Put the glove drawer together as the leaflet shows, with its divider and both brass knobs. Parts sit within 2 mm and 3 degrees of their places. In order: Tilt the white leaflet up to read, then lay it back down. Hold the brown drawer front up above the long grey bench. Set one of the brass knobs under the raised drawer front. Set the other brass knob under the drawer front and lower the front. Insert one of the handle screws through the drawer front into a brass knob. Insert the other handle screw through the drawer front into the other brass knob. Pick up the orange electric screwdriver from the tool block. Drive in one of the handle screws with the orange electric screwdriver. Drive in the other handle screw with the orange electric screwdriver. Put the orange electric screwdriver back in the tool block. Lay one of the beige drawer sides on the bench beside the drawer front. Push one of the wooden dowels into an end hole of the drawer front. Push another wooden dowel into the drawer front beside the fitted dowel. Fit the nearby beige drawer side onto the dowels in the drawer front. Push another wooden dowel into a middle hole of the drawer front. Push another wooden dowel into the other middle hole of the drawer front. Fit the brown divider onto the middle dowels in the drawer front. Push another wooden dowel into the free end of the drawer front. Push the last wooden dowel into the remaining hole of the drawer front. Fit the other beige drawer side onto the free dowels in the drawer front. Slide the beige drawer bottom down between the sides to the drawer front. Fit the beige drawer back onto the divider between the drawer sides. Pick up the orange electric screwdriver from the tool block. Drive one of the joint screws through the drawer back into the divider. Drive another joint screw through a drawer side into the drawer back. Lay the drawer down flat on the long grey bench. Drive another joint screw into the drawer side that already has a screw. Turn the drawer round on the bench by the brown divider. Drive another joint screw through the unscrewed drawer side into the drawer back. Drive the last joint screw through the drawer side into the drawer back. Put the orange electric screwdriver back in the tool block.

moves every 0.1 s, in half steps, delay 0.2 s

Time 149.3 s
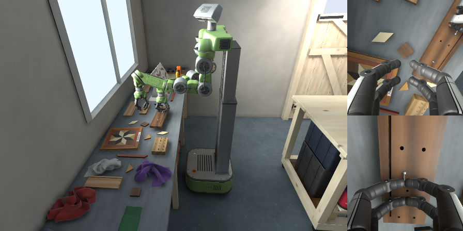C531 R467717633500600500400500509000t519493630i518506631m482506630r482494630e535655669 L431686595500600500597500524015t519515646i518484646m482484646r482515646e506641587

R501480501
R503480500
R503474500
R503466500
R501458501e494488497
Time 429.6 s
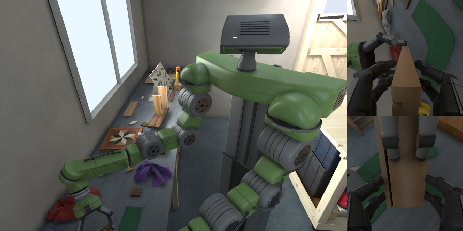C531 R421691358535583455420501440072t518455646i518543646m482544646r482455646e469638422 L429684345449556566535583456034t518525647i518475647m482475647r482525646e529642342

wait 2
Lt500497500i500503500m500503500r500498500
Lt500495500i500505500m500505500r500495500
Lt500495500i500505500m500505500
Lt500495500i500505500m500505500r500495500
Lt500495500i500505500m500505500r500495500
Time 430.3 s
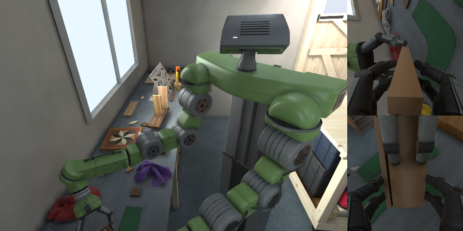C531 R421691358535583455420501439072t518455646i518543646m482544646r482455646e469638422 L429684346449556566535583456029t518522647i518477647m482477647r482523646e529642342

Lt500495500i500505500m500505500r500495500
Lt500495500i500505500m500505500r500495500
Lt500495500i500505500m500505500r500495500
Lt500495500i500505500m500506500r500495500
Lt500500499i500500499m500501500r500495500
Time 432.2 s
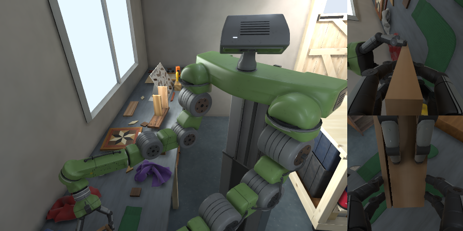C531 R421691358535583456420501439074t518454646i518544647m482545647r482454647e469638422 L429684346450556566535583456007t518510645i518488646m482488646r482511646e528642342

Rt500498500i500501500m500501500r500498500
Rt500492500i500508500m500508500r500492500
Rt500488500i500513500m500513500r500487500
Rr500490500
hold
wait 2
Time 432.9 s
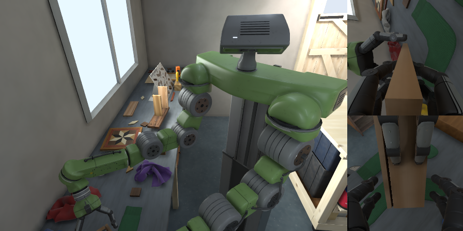C531 R421691358535582455420501440102t518440646i518559647m482559647r482441647e469638422 L429685346449556566535583456007t518510645i518488646m482488646r482511646e528642342

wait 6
R501492504
R497480511
R490466518
R485454525
R484450526
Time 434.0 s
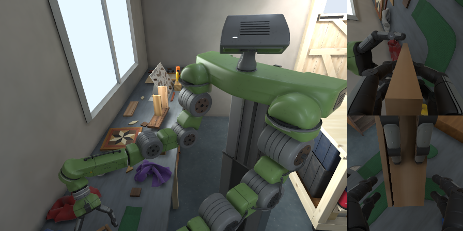C531 R421689359535582455420501439104t518440646i518560647m482560647r482440647e468637423 L429685346449556566535583456007t518510645i518488646m482488646r482511646e528642342

R484456524
R491468517
R497482508
hold
hold
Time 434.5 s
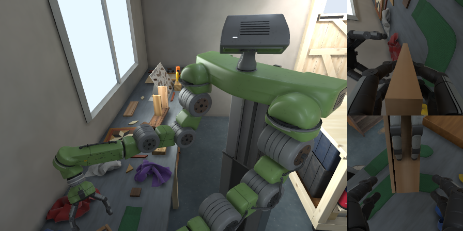C531 R416679365534582455420500440104t518440646i518560647m482560647r482440647e466631425 L429685346449556566535583456007t518510645i518488646m482488646r482511646e528642342

hold
R515496486497486506500t500507500i500495500m500495500r500505500 L521496475494502497500
R529492473495470510500t500513500i500489500m500489500r500511500 L540494449487504493500
R541488459495456515500t500512500i500489500m500488500r500511500 L559490423482506490500
R545486452494448517500t500507500i500489500m500488500r500511500 L571488409478508488500
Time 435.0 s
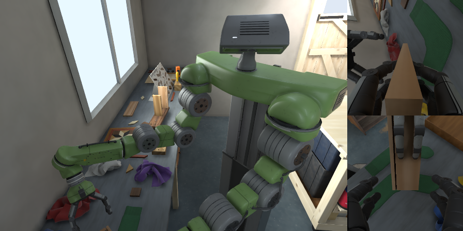C531 R418678363536583456424498435097t518444646i518557647m482557647r482443647e466630424 L431684343451559564536581454007t518510645i518488646m482488646r482511646e529642342

R550486448492444518500t500504500i500488500m500488500r500512500 L580486398476508487500
R553486448492442518500t500503500i500488500m500488500r500512500 L583482395476508487500
R552484451492442518500t500505500i500488500m500488500r500512500 L584480397476508487500t500465476i500548461r500454461
R552484451491442520500t500507500i500488500m500488500r500512500 L582480398476508487500
R552484451490442518500t500509500i500488500m500488500r500512500 L582482398476508487500
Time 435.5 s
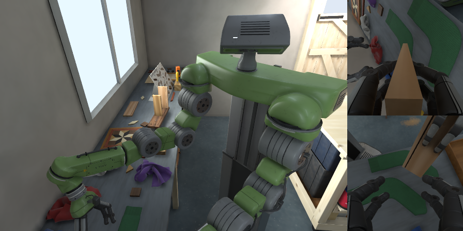C531 R430676351540586470465485408068t518455646i518539647m482539647r482461647e468628415 L449682318461575554540567437007t518510645i518488646m482488646r482511646e534636334

R554484452491442517500t500512500i500488500m500488500r500512500 L581482396476508487500
R552482454491442517500t500512500i500494500m500495500r500506500 L582486398475508485500
R552482454492442518500t500512500i500495500m500495500r500506500 L582486398474508486500
R552482454492442518500t500502500i500497499r500503499 L584486399474508486500
R557482455491442517500t500509497i500482494m500482494r500518494 L584486399475508485500
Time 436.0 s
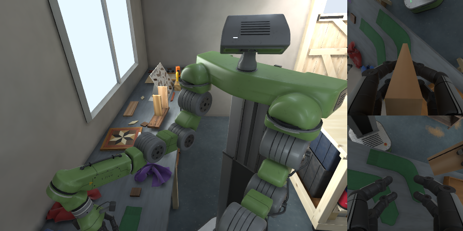C531 R443672338538591484519475405037t518471646i518524647m482524647r482476647e473626404 L470678291474588539542547422007t518510646i518488646m482488646r482511646e538629325

R557480455491442517500t500502500i500499500m500499500r500501500 L585488401474506484500
R555482456491442517500t500503501 L585490401474506484500
R555480456491442517500t500502500i500499500m500499500r500501500 L587492402474508484500
R556480458492442515500t500516494i500478490m500478490r500522490 L584490402474508486500
R556478461492442515500t500501501i500503501m500503501r500497501e535474464 L579492409474508486500
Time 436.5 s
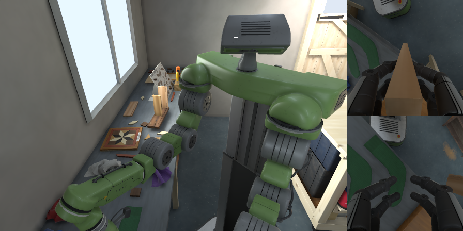C531 R456668326529596495568476431025t518478646i518519646m482519646r482481646e480624393 L492677264488597520541523412007t518510646i518488646m482488646r482511646e542626316

R556478461492442515500t500496502 L572492419476506487500
R558478462492442515500 L557492438482504490500
R558480462492442515500m500506501e539486466 L541492456486504494500
R558478462492440515500i500502500r500498500e539480469 L523494478490502495500
R558476462492440515500
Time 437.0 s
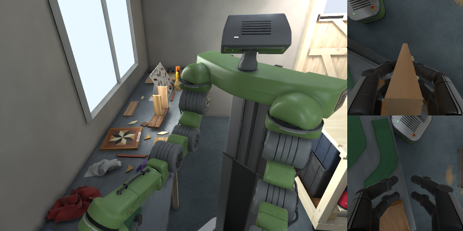C531 R471663314516599501596485476025t518479646i518520647m482520647r482480647e490620384 L510675242498600503537503407007t518510645i518488646m482488646r482511646e546627308

R555478465494444514500e539484472 L501496504499500499500
R550480469495450513500e536484474
R543482476495458510500
R533486483496468507500
R517490492497482506500
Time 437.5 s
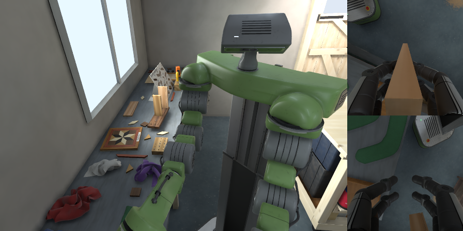C531 R484658304503600501597497526026t518479646i518521646m482521646r482479647e500615377 L512675240500600500537500407007t518510645i518488646m482488646r482511646e547627308

hold
hold
hold
hold
hold
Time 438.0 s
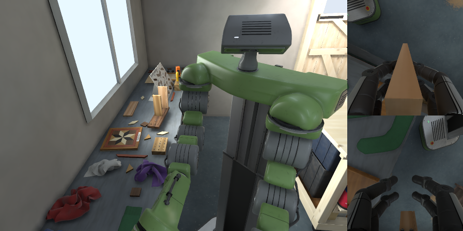C531 R487656302500600500593500537026t518479646i518521646m482521646r482479646e503615375 L512675240500600500537500407007t518510645i518488646m482488646r482511646e547627308

R501498507 L501496504
R500498508 L500496506
L498496507
R498498507
hold
hold
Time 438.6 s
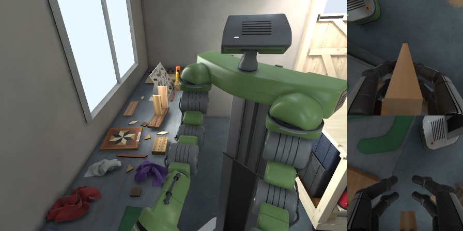C531 R487656302500600500593500537026t518479646i518521646m482521646r482479646e503615375 L512675240500600500537500407007t518510645i518488646m482488646r482511646e547627308

B500499500
B497496499
B493490496
B488483494
B484476491
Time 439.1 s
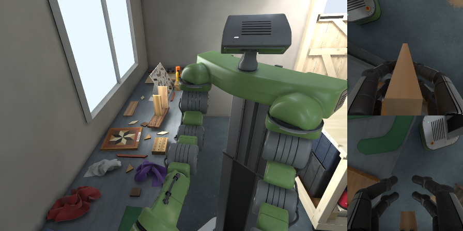C531 R487657302500600500593500537026t518479646i518521646m482521646r482479646e503615376 L511675240500600500537500407007t518510645i518488646m482488646r482511646e547627309

B479469489
B475463487
B471459486
B468455484
B465450482
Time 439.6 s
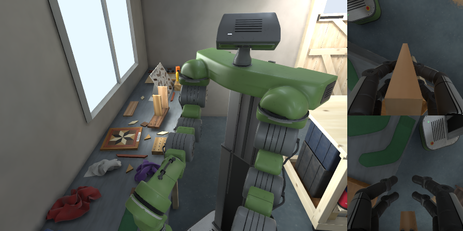C531 R482657321500600500594500533026t518479646i518521646m482521646r482479646e501616395 L505675259500600500533500406007t518510645i518488646m482488646r482511646e542627326

R504498504 B462446481
B460443480
B459441479
B458440478
Lt500466476m500549458r500454460 B457439478
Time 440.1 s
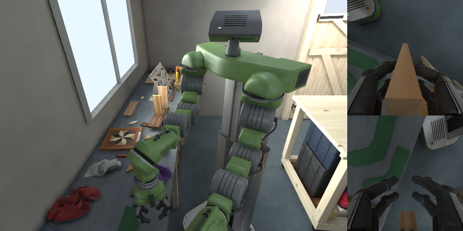C531 R475657359500600500596500527026t518479646i518521646m482521646r482479646e499615431 L494675295500600500527500404007t518510645i518488646m482488646r482511646e535627359

B456439478
B457440478
B458442479
B460444480
B463446481
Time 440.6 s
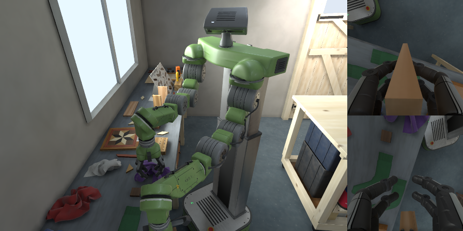C531 R470657405500600500598500519026t518479646i518521646m482521646r482479646e499615474 L483675340500600500520500402007t518510645i518488646m482488646r482511646e530627400

B465450482
B468454483
B471459485
B476464487
B479470490
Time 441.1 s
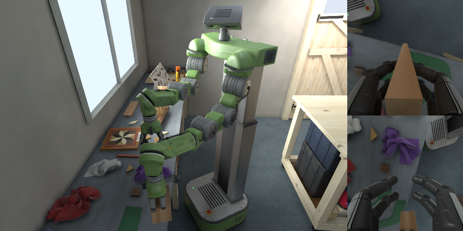C531 R468657446500600500599500513026t518479646i518521646m482521646r482479646e502615512 L477675379500600500513500401007t518510645i518488646m482488646r482511646e528627436

B484476491
B488483494
B493490496
B497495498
B498495498
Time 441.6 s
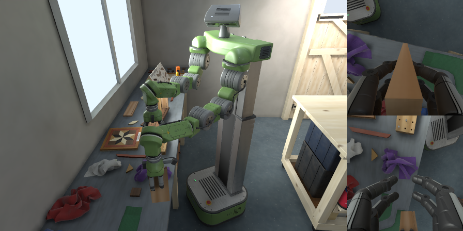C531 R468656467500600500600500509026t518479646i518521646m482521646r482479646e504615532 L475675401500600500509500400007t518510645i518488646m482488646r482511646e527627455

B497490497
B494481495
B491473492
B488466489
B486459487
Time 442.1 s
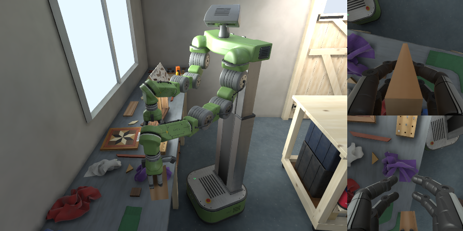C531 R467657471500600501600500508026t518479646i518521646m482521646r482479646e504615538 L473676405500600501508501400007t518510645i518488646m482488646r482511646e526627461

B484453485
B482448484
B481444482
B479439480
B478436479
